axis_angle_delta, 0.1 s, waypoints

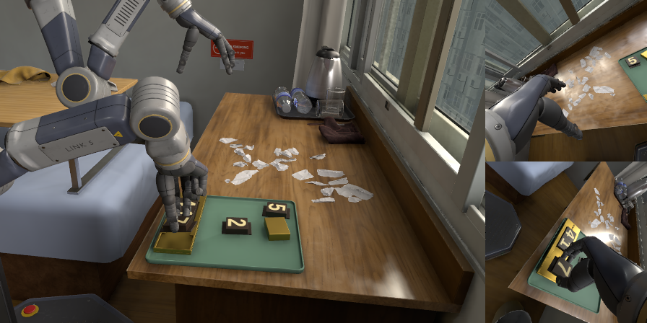R 379 -202 57, 6 -18 -98, 25 95 -16, 36, tips 15 18 124, 24 70 126, 6 69 125, -10 43 56, -22 42 51. L 453 142 252, 0 0 -100, -100 0 0, 96, tips 15 12 123, 21 -106 124, 4 -106 125, -13 -107 122, -28 -104 102. Camera 378 -798 439, 17 89 -41, 99 -17 5

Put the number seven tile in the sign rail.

right position: -0.5 -0.4 -1.3; rotation: -0.07 -0.03 1.00 6.6; gripper: 2.2; thumb: 0.1 1.5 -0.3; index: -0.1 -0.9 -0.2; middle: 0.0 -0.5 -0.2; ring: 0.0 0.0 0.0; little: 0.1 -0.1 0.0
left position: 0.0 0.1 0.0; rotation: -0.40 -0.92 0.05 0.1
